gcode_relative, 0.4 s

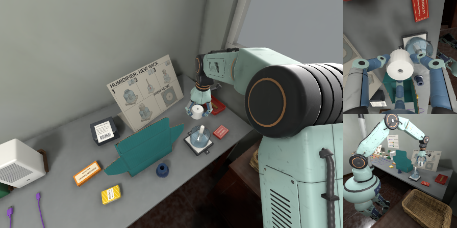R 530 246 184, 0 1 -100, -98 -21 0, 50, tips 0 -32 146, 29 16 146, -30 17 146. Base. Head 17 50. Camera 45 232 720, 61 18 -77, 29 -96 0

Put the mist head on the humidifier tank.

G91 G1 X-51.6 Y-35.0 Z10.7 A0.1 B0.0 C0.3 S35.7
